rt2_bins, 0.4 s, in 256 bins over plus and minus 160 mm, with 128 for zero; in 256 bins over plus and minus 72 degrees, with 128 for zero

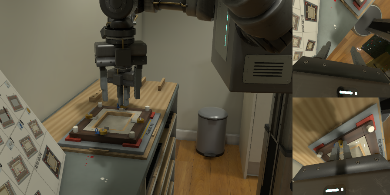R 444 -168 68, 0 0 -100, -90 43 0, 13. L 396 250 236, 0 0 -100, -96 -28 0, 64. Base. Camera 300 968 472, 5 -95 -32, -100 -5 1

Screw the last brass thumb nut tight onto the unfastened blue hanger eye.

0 128 128 133 128 128 129 186 128 128 128 128 128 128 107 128 128 128
